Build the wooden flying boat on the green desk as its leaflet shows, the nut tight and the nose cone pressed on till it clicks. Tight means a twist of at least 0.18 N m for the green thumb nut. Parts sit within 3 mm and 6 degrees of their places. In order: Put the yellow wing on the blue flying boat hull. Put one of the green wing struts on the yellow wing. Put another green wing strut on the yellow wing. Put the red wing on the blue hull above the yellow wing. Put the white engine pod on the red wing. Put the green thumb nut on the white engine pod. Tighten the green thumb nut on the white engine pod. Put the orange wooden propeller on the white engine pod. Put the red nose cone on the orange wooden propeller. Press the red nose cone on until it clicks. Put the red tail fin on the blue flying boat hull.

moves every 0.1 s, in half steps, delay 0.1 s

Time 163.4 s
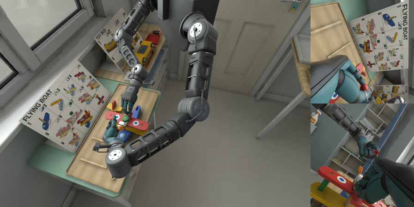C553 R461685375479582447470443424000t515543623i524551626m506551625r490541559e444660504 L450658345502492600556417492006t515468624i515438625m507455563r490456556e536645350

L494590478513478470500
Rr500500501 L497596484513478470500
Rt500503499i499498499 L498604489515478471500
L502588499512482477500
Rm500499499 L506560513507488483500
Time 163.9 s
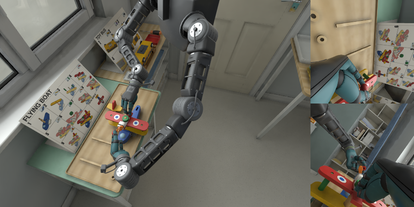C553 R461685375479582447470443424000t515543623i524551626m506551625r490541560e444661504 L449681340480481596535407488006t515468624i515438625m507455563r490456556e530648354

L509528519502494490500
hold
L503502503
hold
hold
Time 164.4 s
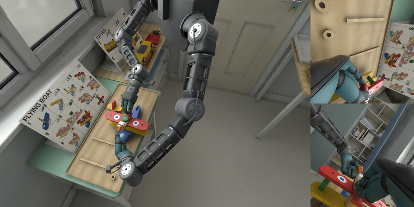C553 R461685375479582447470443424000t515543623i524551626m506551625r490541560e444661504 L450686343475480595530405488006t515468624i515438625m507455563r490456556e533652355

L501500504500498500500
L505502509
L506502510502498499500
L505502509
L502500509
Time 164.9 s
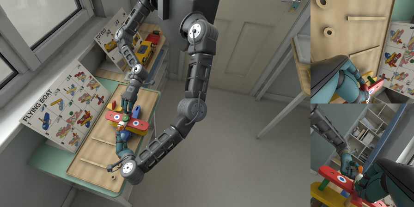C553 R461685375479582447470443424000t515543623i524551626m506551625r490541560e444661504 L450687344474480595529405488006t515468624i515438625m507455563r490456556e536653356

L502500509
hold
hold
hold
R496500495 Lt501493498i501508498
R495498491 Lt500498499i500503499
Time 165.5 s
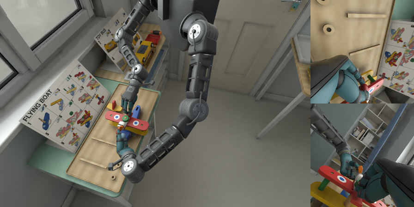C553 R461685375479582447470443424000t515543623i524551626m506551625r490541560e444661505 L451687346474480594529405488006t515468624i515438625m507455563r490456556e538654356

Lt500501500i500499500
Lt500503500i500497500
Lt500505500i500495500
L499500498t500502500i500498500m500500502r500501502
L494500484t500503500i500497500m500501505r500502504
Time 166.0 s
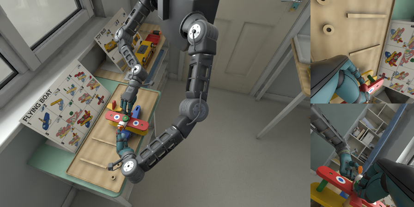C553 R461685374479582447470443424000t515543623i524551626m506551625r490541560e444660504 L451687346474480594529405488011t515471624i515435625m507455563r490456556e538654356

L488500471496502501500t500495500i500505500m500501511r500503510
L487496469487510503500
L489494481477516504500i500506500
L492494491470520502500t500497500i501506500
L495494494467522502500t500497500i501506500
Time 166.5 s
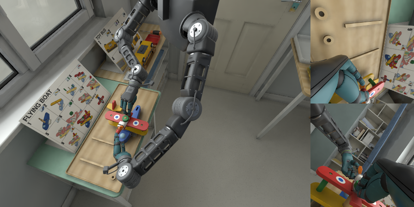C553 R460685374479582447470443424000t515543623i524551626m506551625r490541560e444660504 L449686341480487597530405493006t515468624i515438626m507457574r490460566e529649355

L495492494469524503500t500497500i501506500
L493492495469522503500t500497500i501506500
L492494497470520502500t500497500i501506499
L495496497473518502500t500496500i500504499
L497498497483512502500t500496500
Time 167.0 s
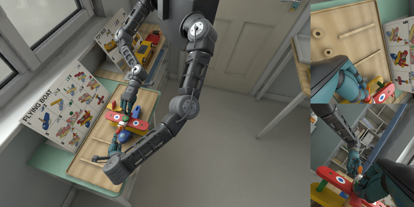C553 R460685374479582447470443424000t515543623i524551626m506551625r490541560e444660504 L448686339498514599533407513000t515464624i517448626m507456574r490460566e526644353

Lt500496500
Lt500496500
L501500502t500499500
Lt501490496i502511496m500500498r500500499
Lt500495498i501506498m500500497r500500497
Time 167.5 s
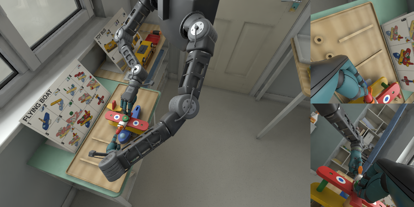C553 R461685374479582447470443424000t515543623i524551626m506551625r490541560e444660504 L448686339504521598535408519000t515461625i516448626m507456574r490460566e526643352

Lt500492497i501508497m500500497
L501500504t500496499i500504499m500500497r500500497
L504500510t501497499i501504499m500500497r500500497
L505500515i501504499m500500497r500499498
L505500515e519502494
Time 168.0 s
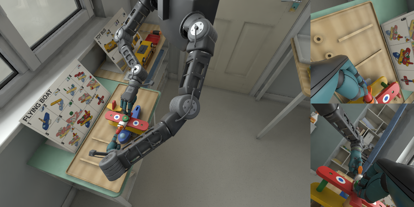C553 R460685374479582447470443424000t515543623i524551626m506551625r490541560e444660504 L448686340504521598535408518000t515460624i517449626m507456570r490460562e527643352

L505500512
L505500512
L505502515t500492497i501507497m500500501
L506502516t500491497i501508497r500500501
L506502516500502500500t500492498
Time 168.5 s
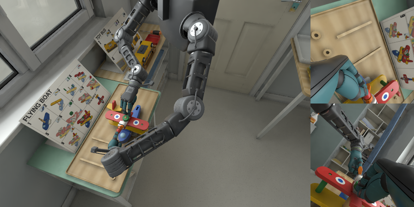C553 R461685374479582447470443424000t515543623i524551626m506550624r490541560e444660504 L449686343503521598535408519000t515461624i517449625m507456568r490459561e531644351

L506502516i501507498m500500501
Rm501501501 L504504517r500500501
Rt501504499 L505504515m500500501
hold
hold
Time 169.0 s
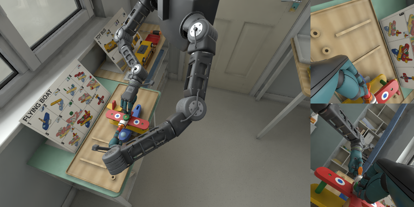C553 R461685374479582447470443424000t515541624i523549625m506548623r490541560e444660504 L450685344504521598535408519000t515460624i517449626m507456570r490459562e533645351

Rm500502501
L501506507
Rt500504499 L496506495
L493506485503500500500t500495498i500506498m500500501r500501501
Rm500502501 L493504480507496499500t500502499i499496500m500500502r500501502
L494502481514490498500t500512500i498485501m500500503r500501503
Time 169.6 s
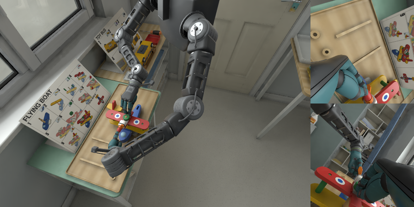C553 R461685374479582447470443424000t515542624i524550625m506550624r490541560e444660504 L449686342504520598535408517000t515461624i517450625m507456571r490459563e530644351

L497502487521486497500t500515500i498480500m500500503r500500503
L500504494526482499500i498482500
L504506499528482499500i500492499
L504506499527482498500
L503504497527482498500
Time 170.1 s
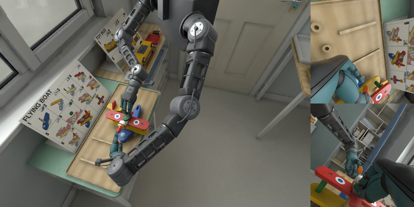C553 R461685374479582447470443424000t515542624i524550625m506550624r490541560e444660504 L448687340491500600532405503017t515476624i515430626m507456574r490460566e527645353

L502502499521486497500
hold
L500500500504498499500
hold
hold
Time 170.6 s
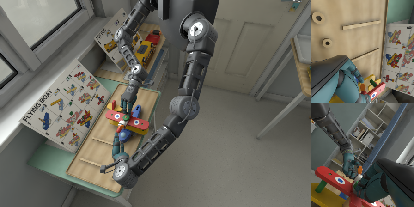C553 R461685374479582447470443424000t515542624i524550625m506550624r490541560e444660504 L448687340483488598531405494018t515476624i515431625m507456574r490460566e527647354

L504500507
L506500516
L510502521
L510500523
L510500521
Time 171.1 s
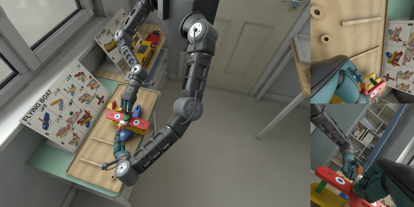C553 R461685374479582447470443424000t515542624i524550625m506550624r490541560e444660504 L450687343483488598531405494018t515476624i515431625m507456574r490460566e531649354

L509500519
hold
L501498504
hold
Lt500495500i500509500
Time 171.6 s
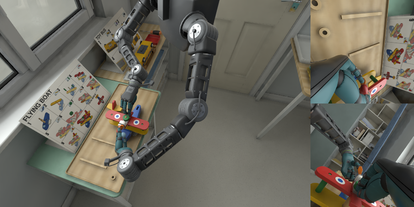C553 R461685374479582447470443424000t515542624i524550625m506550624r490541560e444660504 L451687347483488598531405494018t515476624i515431625m507456574r490460566e536652355

hold
Lt500495500i500505500
Lt500496500
Lt500496500
Lt500496500
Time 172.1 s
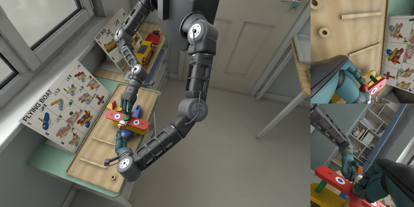C553 R461685374479582447470443424000t515542624i524550625m506550624r490541560e444660504 L451687347483488598531405494008t515470624i515437626m507456574r490460566e537652355

Lt500498499i500505499r500500499
Lt500495498i501509498m500500497r500500497
L500500497i501508498
L498500494t501494499i501508498m500500497r500500497
L498500491498500501500m500500497r500500497
L498500491m500500497r500500497
L498500491m500500497r500500497
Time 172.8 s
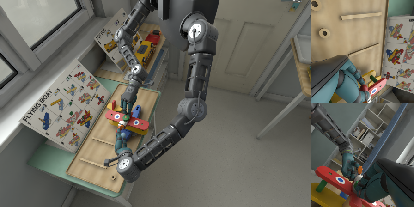C553 R461685374479582447470443424000t515543624i524551625m506551625r490541560e444660504 L451687346483488598531405494006t515469624i515439625m507456570r490460562e536651355

hold
Lt501493498m500500497r500499498
Rm500499500
hold
R500498500 Lt501495499i501505499r500499499
R499490508501498502500t500498500i500502500m500503500r500500501 Lt500498500i500502500r499500500
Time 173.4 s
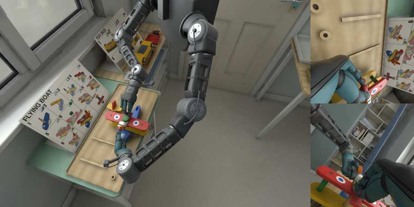C553 R461685374479582447470443424000t515543624i524551625m506551625r490541560e444660504 L451687345483489598531405494006t515469624i515439625m507456565r490459558e535651355

R496484517501494504500t500490500i501509500m500510500r500499504 Lt500501500i500499500m500500501r500501501
R482486513503484513500t500485501i500510500m500514501r500499505 Lt500503500i500497500r500501501
R466496503506474519500i500514500m501512500 L498498501t500505500i500495500
R456502495507468523500i499509500r500500502 Lt500509500i499491500m500501503r500500503
R454504495507466523500 L499498496t500504500i499495500m499500505r500501505
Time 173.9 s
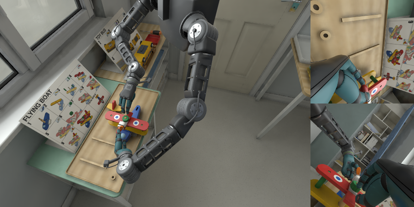C553 R458683376478582446482443420018t515530625i524561625m506564625r490540565e439656506 L451687345483489598531405494011t515472624i515436626m507456566r490459559e535651354

R456504498506466522500i500501500e453434507 L494500481t500511500i500488500m499500505r500501505
R457502503506468522500e456430504 L495496464m500500505r500500504
R458500507507468523500 L520476456m500500502
R462500512507468523500 L555454457m500500502
R466502519508468522500 L582442460r500500501
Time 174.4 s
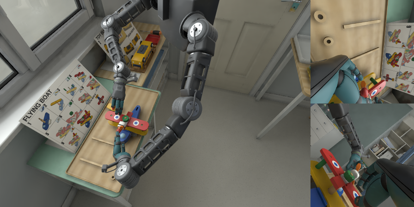C553 R447683376477580444517447417024t515527625i524566625m507566625r490540566e428640508 L450685340483488598531405494031t515485625i515421626m506457573r490460565e530648354

R470504523507468520500 L587444466
R465500527507466523500 L568452475
R465500530507466523500 L547466483
R469500532507468523500 L523482493
R475504535508468522500 L509494498
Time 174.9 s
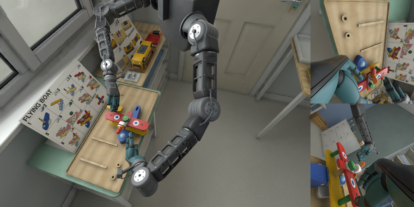C553 R438683381477578442550458424024t515527625i524566625m507566625r490540566e421622510 L468672332482489598531405495032t515486625i515421626m506457574r490460566e547644349

R480508535508468522500
R483508536507468523500
R489510536507468523500
R493512538507468523500
R497514539508468522500
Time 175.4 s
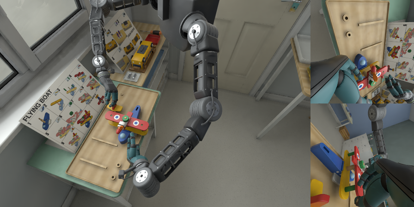C553 R434685390478577440575475439024t515527625i524566625m507566625r490540566e419610511 L469672332483489598531405494032t515486625i515421626m506457574r490460566e547644349

R501516541508468522500
R504516541507466523500
R504518539506468522500
R504524529506476516500
R503530519504486510500
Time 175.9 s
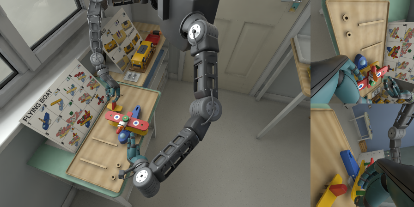C553 R434689400480576439593494463024t515527625i524566625m507566625r490540566e419603511 L469672332483489598531405494032t515486625i515421626m506457574r490460566e547644349

R502522509502494506500
R500510503501498502500
hold
hold
hold
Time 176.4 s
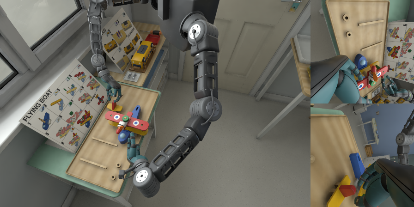C553 R434693402480577439595500469024t515527625i524566625m507566625r490540566e419603511 L469672332483489598531405494032t515486625i515421626m506457574r490460566e547644349

R503510500
R503522500
R503530500
R502528499
R502524499
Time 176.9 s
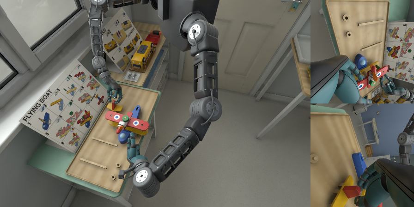C553 R435697402480577439595499469024t515527625i524566625m507566625r490540566e419606510 L469672332483489598531405494032t515486625i515421626m506457574r490460566e547644349

R500520500
R501514502
hold
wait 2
R499500498
Rt500507500i500495500m500496501
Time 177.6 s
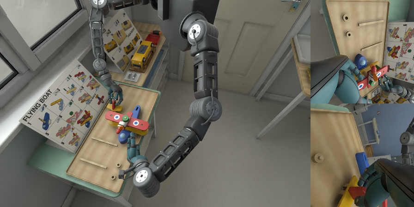C553 R435701402480577439595500469024t515527625i524566625m507566625r490540566e419610510 L469672332483489598531405494032t515486625i515421626m506457574r490460566e547644349

hold
Rt500506500i500495500m500495500
Rt500506500i500495500m500494500
Rt500506500i500495500m500494500
Rt500502500i500494500m500494500
